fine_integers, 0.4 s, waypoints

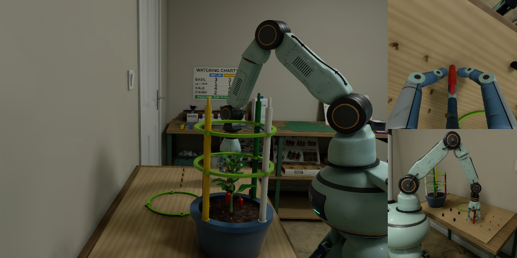R 335 -261 819, 1 0 -100, 8 100 0, 24, tips 0 -20 146, 18 10 146, -18 10 146. Base. Camera 458 1079 1257, 2 -98 -19, -100 -3 2
33458,-26096,81856,1193,31314,73,2441,0,-1981,14637,1751,1019,14604,-1780,1026,14622,0,0,0

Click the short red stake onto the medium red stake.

33477,-26045,81798,1195,31306,66,1398,0,-1446,14660,1298,751,14653,-1302,766,14673,-6,-14,1
